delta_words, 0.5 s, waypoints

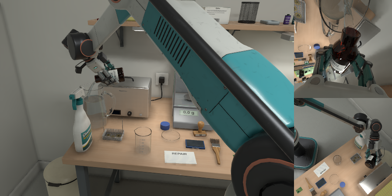R -161 322 964, 46 72 53, -20 -50 84, 69. Camera 583, 1 41 91, 100 -2 0

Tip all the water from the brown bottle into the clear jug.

R left 11 up 10 near 2 tipaway 2 tipright 12 close 15
